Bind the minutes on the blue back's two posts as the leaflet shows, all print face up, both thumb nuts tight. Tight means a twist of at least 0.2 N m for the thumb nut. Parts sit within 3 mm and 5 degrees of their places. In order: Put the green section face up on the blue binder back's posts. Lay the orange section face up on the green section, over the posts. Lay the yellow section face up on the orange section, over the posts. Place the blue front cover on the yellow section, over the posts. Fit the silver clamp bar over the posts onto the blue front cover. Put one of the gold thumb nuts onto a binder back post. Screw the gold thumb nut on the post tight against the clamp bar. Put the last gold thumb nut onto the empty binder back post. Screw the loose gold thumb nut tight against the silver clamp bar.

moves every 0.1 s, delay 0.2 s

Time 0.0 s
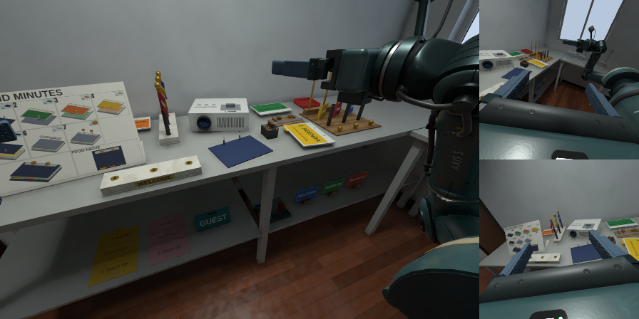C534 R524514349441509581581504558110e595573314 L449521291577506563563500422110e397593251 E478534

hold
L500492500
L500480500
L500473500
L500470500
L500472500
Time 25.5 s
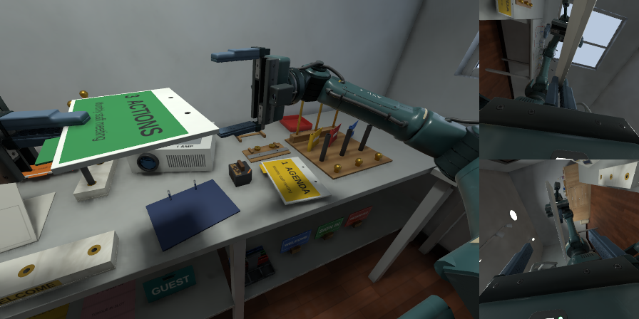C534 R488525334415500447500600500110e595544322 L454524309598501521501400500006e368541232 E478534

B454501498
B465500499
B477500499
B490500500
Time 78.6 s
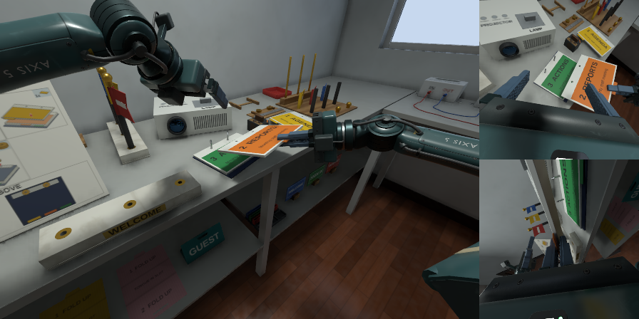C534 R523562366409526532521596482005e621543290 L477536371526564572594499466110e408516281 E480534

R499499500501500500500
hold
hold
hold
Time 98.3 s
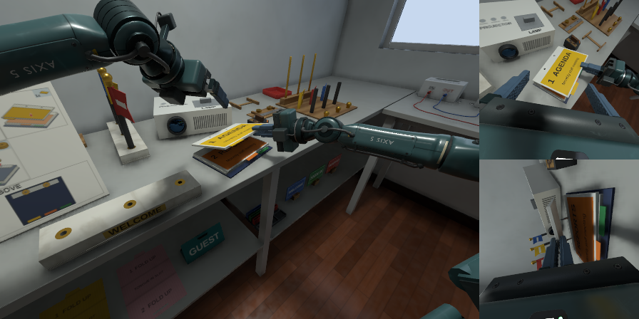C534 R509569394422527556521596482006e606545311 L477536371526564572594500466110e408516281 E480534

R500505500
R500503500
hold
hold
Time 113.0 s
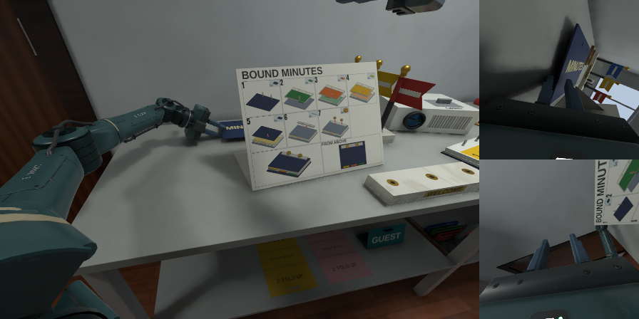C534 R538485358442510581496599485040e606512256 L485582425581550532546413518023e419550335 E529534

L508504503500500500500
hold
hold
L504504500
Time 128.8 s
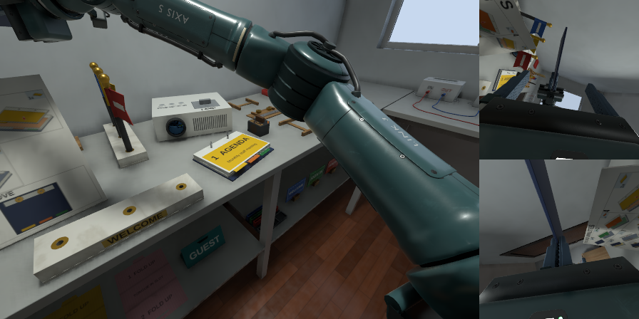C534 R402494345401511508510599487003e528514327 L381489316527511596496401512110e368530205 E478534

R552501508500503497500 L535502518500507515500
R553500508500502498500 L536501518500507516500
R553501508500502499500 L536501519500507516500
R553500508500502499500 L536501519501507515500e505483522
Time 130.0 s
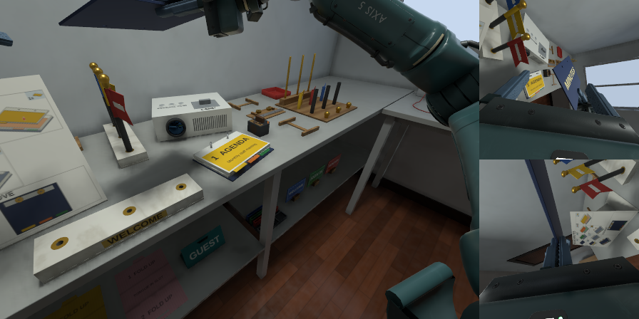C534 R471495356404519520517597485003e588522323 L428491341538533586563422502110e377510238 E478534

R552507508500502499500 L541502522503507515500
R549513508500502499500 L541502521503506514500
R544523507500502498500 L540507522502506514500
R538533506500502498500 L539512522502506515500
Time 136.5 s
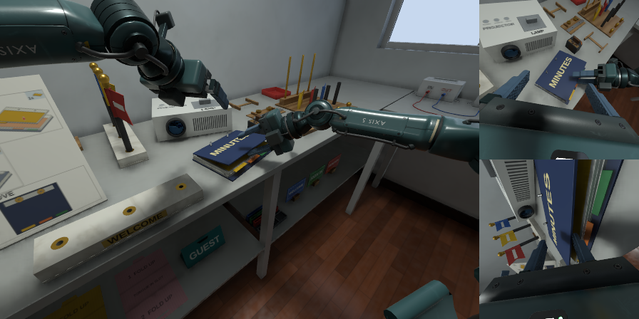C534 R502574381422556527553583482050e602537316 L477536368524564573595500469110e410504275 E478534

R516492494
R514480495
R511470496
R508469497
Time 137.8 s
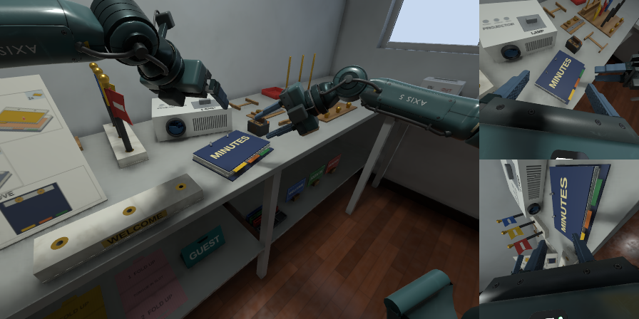C534 R513557377422557527554582482050e608535309 L477536368524564573595500469110e410504275 E478534

R500491500e499488500 L501491500e501490500
R500486500e499485501 L500487500e501486500
R500483500e499483501 L500483500e500483500
R500478500e499480501 L500478500e500480500
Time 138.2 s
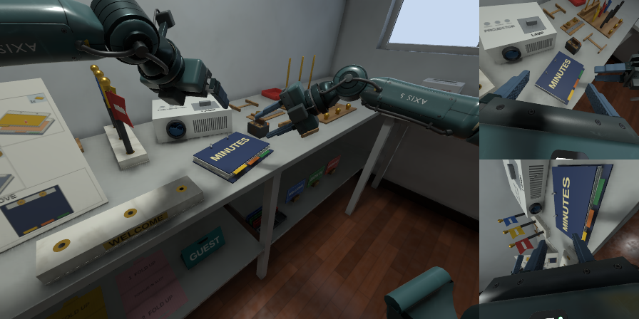C534 R513557377422557527554582482050e608534309 L477535368524564573595500469110e411504274 E478534

R500475500e499479501 L500475500e501479500
R500477500e499480501 L500478500e501480500
R500481500e500481500 L500481500e500481500
R500482500e500481500 L500482500e500481500
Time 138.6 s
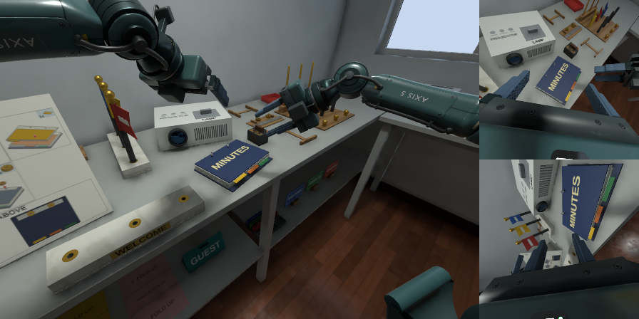C534 R513555377422557527554582482050e608535309 L477534368524564573595500469110e411504274 E478534

R500482500e500481500 L500482500e500481500
R500481500e500481500 L500481500e500481500
R500481500e500481500 L500481500e500481501
R500480500e500480501 L500480500e500481500
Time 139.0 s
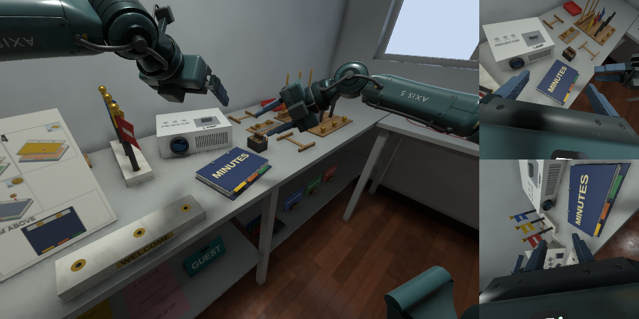C534 R513556377422557527554582482050e608535309 L477534368524564573595500469110e411504274 E478534

R500481500e500480500 L500480500e500480500
R500481500e500480500 L500481500e500480500
R500480500e500480500 L500481500e500480500
R500480500e500481501 L500481500e500481500
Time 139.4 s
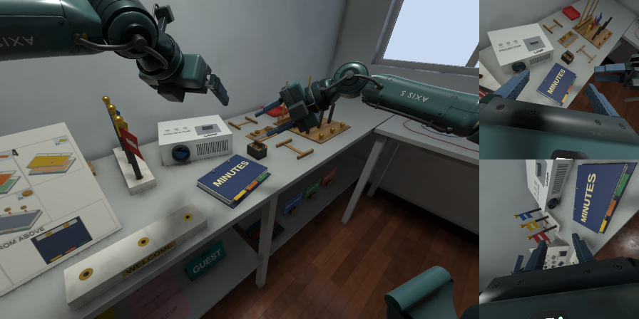C534 R513556377422557527554582482050e608534309 L477534368524564573595500469110e411503274 E478534

R500481500e500481501 L500481500e500481500
R500482500e500481500 L500482500e500481500
R500481500e500481500 L500481500e500481500
R500481500e500481500 L500481500e500481500
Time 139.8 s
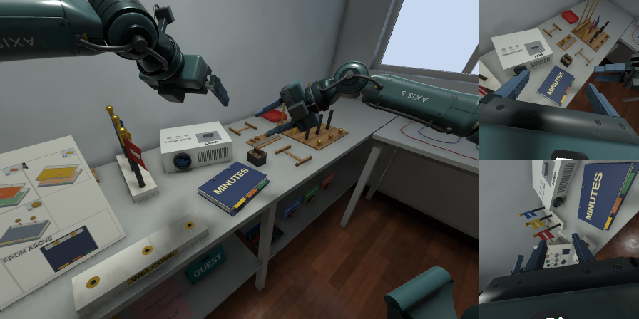C534 R513556377422557527554582482050e608534309 L477534368524564573595500469110e411503274 E478534

R500481500e500481500 L500480500e500481500
R500481500e500481500 L500480500e500481500
R500481500e500481500 L500481500e500481500
R500482500e500481500 L500482500e500481500
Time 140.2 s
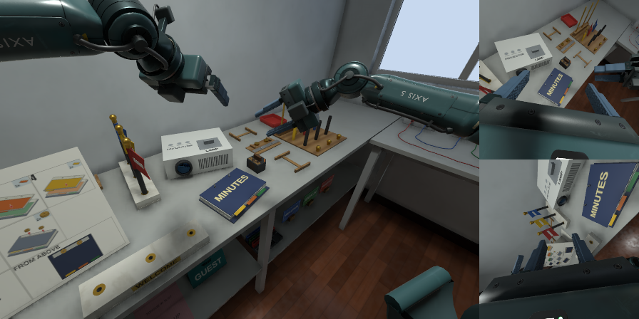C534 R513556377422557527554582482050e608534309 L477534368524564573595500469110e411503274 E478534

R500482500e500481500 L500482500e500481500
R500481500e500481500 L500481500e500481500
R500481500e500481500 L500481500e500481500
R500482500e500481500 L500482500e500481500
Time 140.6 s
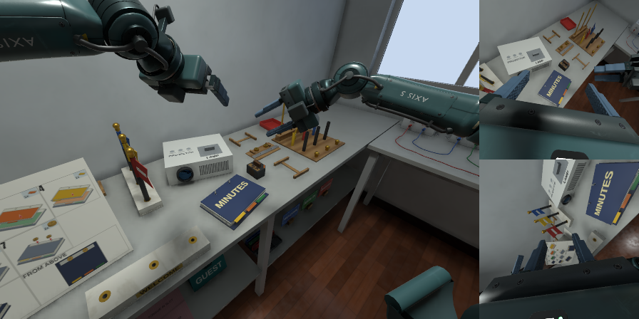C534 R513556377422557527554582482050e608535309 L477534368524564573595500469110e411504274 E478534

R500484500e500482500 L500485500e499482501
R500489500e500485500 L500489500e499485501
R500494500e500490500 L499494500e500491501
hold
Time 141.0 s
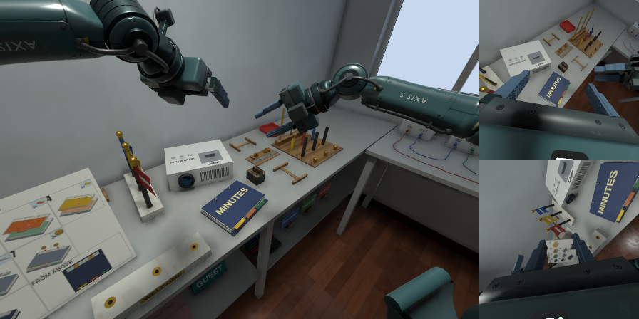C534 R513557377422557527554582482050e608535309 L477535368524564573595500469110e411504275 E478534

hold
hold
hold
hold
hold
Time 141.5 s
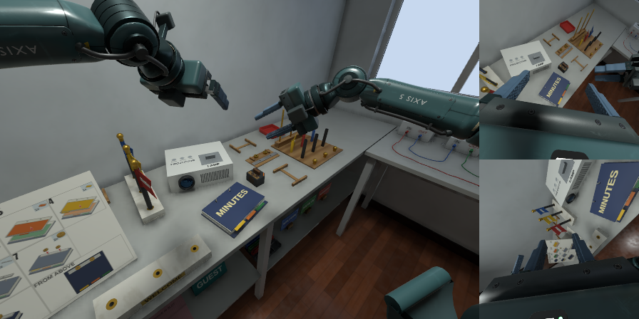C534 R513558377422557527554582482050e608534309 L477536368524564573595500469110e410504274 E478534

B501498502
B501495504
L501500501 B502492505
B503489507
B503487509
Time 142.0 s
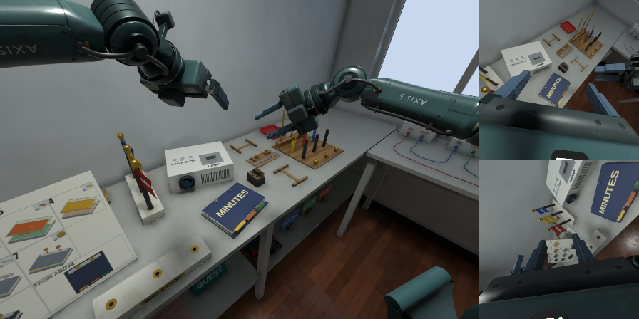C534 R513557377422557527554582482050e608534309 L477536368524564573595500469110e411504275 E478534

B504484511
B505482513
B506479515
B506477517
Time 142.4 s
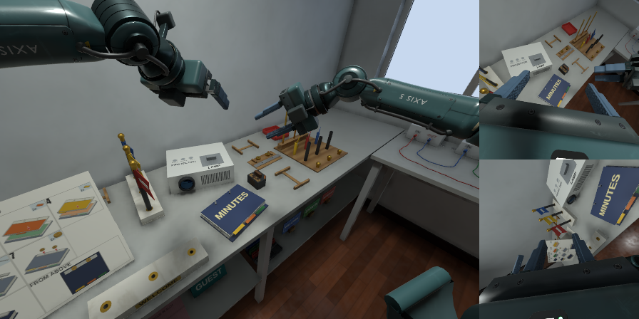C534 R513557377422557527554582482050e608534308 L477536368524564573595500469110e410504275 E478534

B506475518
B507473519
B508470520
B508469522
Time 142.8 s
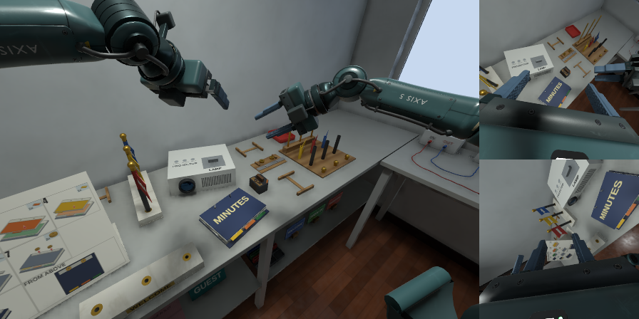C534 R513557377422557527554582482050e608534307 L477536368524564573595500469110e410504274 E478534

B509467524
B510466524
B510465525
B510463526
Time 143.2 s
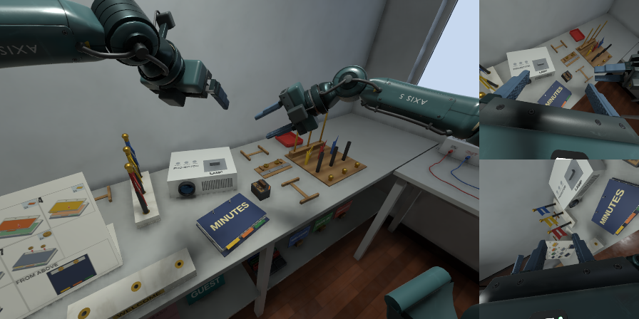C534 R513557377422557527554582482050e608534309 L477536368524564573595500469110e410504275 E478534

B510462527
B510462527
B510462527
B511461528
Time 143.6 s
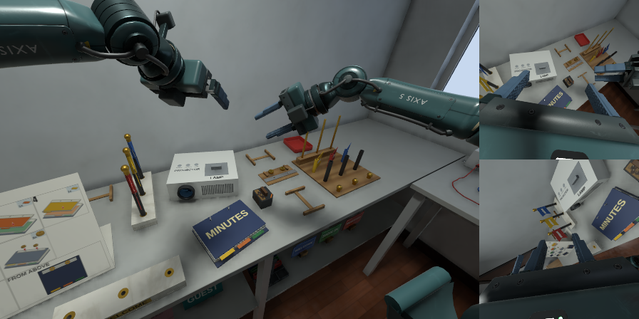C534 R513557377422557527554582482050e607534307 L477536368524564573595500469110e409504274 E478534

B511461528
B511461527
B511461527
B510462527
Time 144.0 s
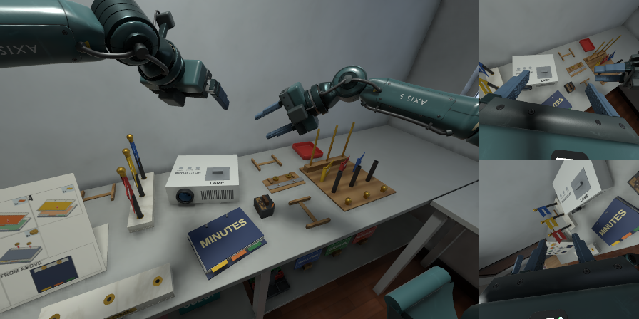C534 R513557377422557527554582482050e608534309 L477536368524564573595500469110e410504275 E478534

B510463527
B510463527
B510464526
B509466524
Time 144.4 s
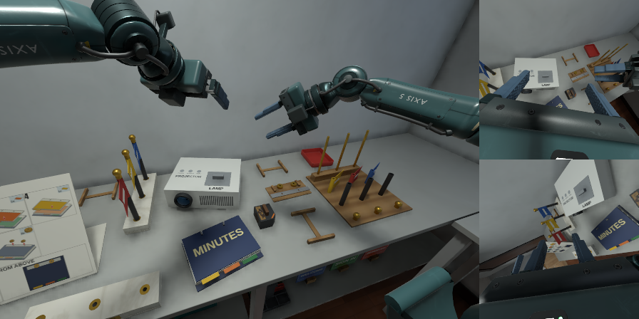C534 R513557377422557527554582482050e608534309 L477536368524564573595500469110e411504275 E478534

B509467523
B508469522
B508471520
B507473519
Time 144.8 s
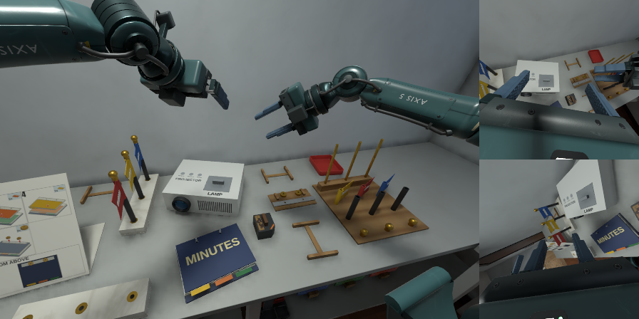C534 R513557377422557527554582482050e608534309 L477536368524564573595500469110e410504274 E478534

B507475518
B506477516
B505479514
B505482513
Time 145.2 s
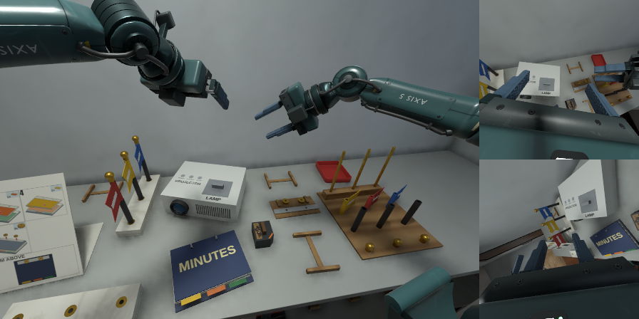C534 R513557377422557527554582482050e608534309 L477536368524564573595500469110e410504274 E478534

B504485512
B503487509
B503489507
B502492506
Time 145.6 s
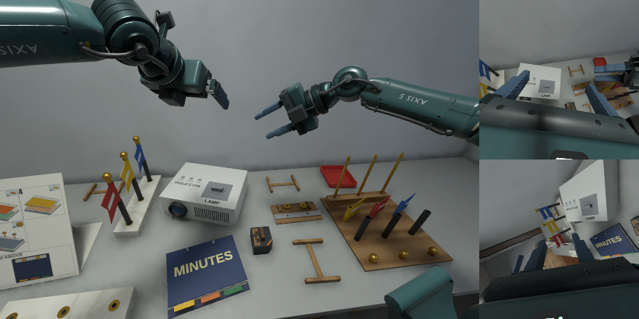C534 R513557377422557527554582482050e608534309 L477536368524564573595500469110e411504274 E478534

B501495504
hold
hold
hold
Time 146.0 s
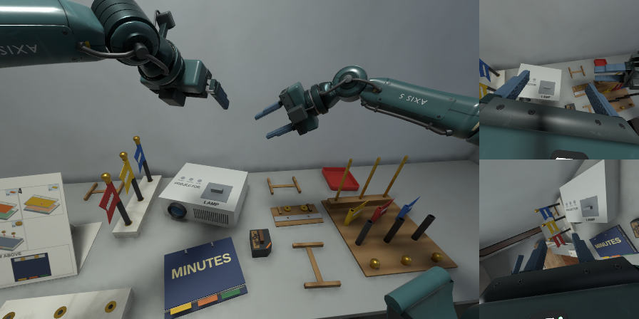C534 R513557377422557527554582482050e608534309 L477536368524564573595500469110e411504275 E478534

hold
R505506486498500504488 L497502495499499497500
R510513471496500509500 L493504489497498495500
R514519463495501512500 L491504485496497493500
R516524460493502513500 L490505484496496492500
